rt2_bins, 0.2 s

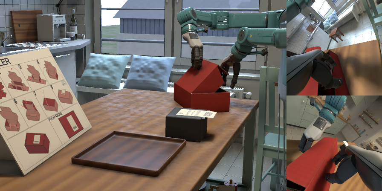R 566 -22 1012, 1 2 -100, 3 100 2, 42, tips 15 18 124, 20 74 126, 4 76 125. L 444 29 943, 12 4 -99, -26 97 1, 43, tips 15 -17 124, 21 -76 126, 5 -75 125. Base. Camera 1079 1603 1253, -18 -96 -21, -98 18 0

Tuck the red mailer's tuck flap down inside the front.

0 125 128 125 128 128 128 142 128 128 128 129 129 128 128 128 128 133 127 129 129 124 124 140 128 128 128 128 128 128 128 128 128 128 128 128
